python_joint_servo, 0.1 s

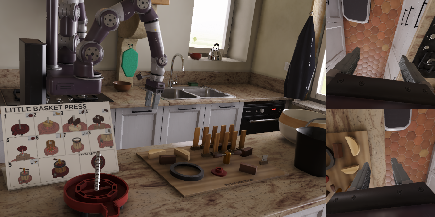R joints 6 26 21 114 -3 25 -11, 365 -224 219, -10 -1 -99, -13 99 0, 51. L joints 60 1 10 131 0 38 -60, 192 417 352, 0 0 -100, 0 100 0, 94. Torso joints 986. Base. Camera -380 -1597 623, 49 83 -26, 87 -49 10
right.servo_j([0.103, 0.448, 0.365, 1.997, -0.047, 0.433, -0.187])
right.gripper.move(0.051)
left.servo_j([1.051, 0.018, 0.179, 2.279, 0.002, 0.667, -1.053])
left.gripper.move(0.094)
torso.move(0.986)
base.move(0.000, 0.000, 0.000)

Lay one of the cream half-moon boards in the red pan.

right.servo_j([0.205, 0.570, 0.392, 1.908, -0.128, 0.385, -0.245])
left.servo_j([1.050, 0.017, 0.179, 2.279, 0.000, 0.666, -1.050])
